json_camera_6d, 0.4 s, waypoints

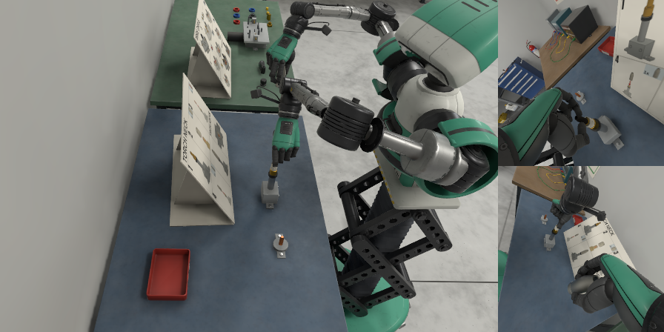R 105 -290 1336, -9 72 69, -56 53 -64, 21, tips 15 29 124, 24 65 125, 6 64 125, -10 43 56, -22 42 51. L 80 -13 1197, -8 72 69, 12 -68 72, 6, tips 16 -32 107, 18 -60 108, 7 -45 63, -10 -42 56, -22 -41 51. Base. Camera 973, 8 -72 -69
{"right": {"position": [0.105, -0.290, 1.336], "rotation": [0.825, 0.441, -0.354, -0.558, 0.532, -0.637], "gripper": 0.021, "thumb": [0.015, 0.029, 0.124], "index": [0.024, 0.065, 0.125], "middle": [0.006, 0.064, 0.125], "ring": [-0.010, 0.043, 0.056], "little": [-0.022, 0.042, 0.051]}, "left": {"position": [0.080, -0.013, 1.197], "rotation": [-0.989, -0.147, 0.032, 0.125, -0.681, 0.722], "gripper": 0.006, "thumb": [0.016, -0.032, 0.107], "index": [0.018, -0.060, 0.108], "middle": [0.007, -0.045, 0.063], "ring": [-0.010, -0.042, 0.056], "little": [-0.022, -0.041, 0.051]}, "base": [0.000, 0.000, 0.000]}

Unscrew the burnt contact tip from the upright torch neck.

{"right": {"position": [0.105, -0.290, 1.335], "rotation": [0.825, 0.441, -0.353, -0.558, 0.532, -0.637], "gripper": 0.006, "thumb": [0.017, 0.046, 0.119], "index": [0.022, 0.055, 0.122], "middle": [0.006, 0.057, 0.122], "ring": [-0.010, 0.042, 0.056], "little": [-0.022, 0.042, 0.051]}, "left": {"position": [0.079, -0.013, 1.195], "rotation": [-0.639, -0.575, 0.511, 0.765, -0.400, 0.506], "gripper": 0.008, "thumb": [0.017, -0.030, 0.107], "index": [0.017, -0.065, 0.108], "middle": [0.007, -0.044, 0.073], "ring": [-0.010, -0.041, 0.062], "little": [-0.022, -0.040, 0.056]}, "base": [0.000, 0.000, 0.000]}
